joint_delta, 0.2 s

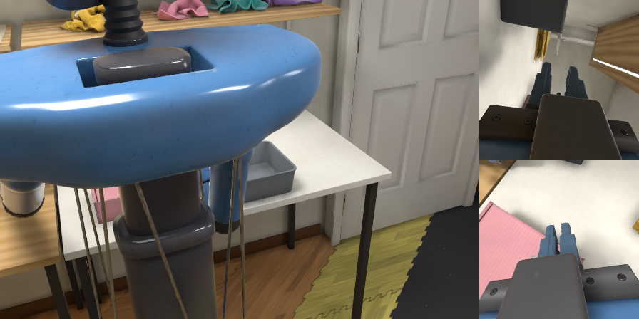R joints -3 8 131 27 -95 -23, 536 -89 916, 59 49 -64, 64 -77 0, 9. L joints 13 38 45 91 -85 -7, 700 132 859, 32 -95 1, 0 1 100, 24. Torso joints 534. Base. Camera -826 118 1584, 82 -31 -48, -37 -93 -3

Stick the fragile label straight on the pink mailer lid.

R500500500500500500501 L494529441501509470500 B500500500
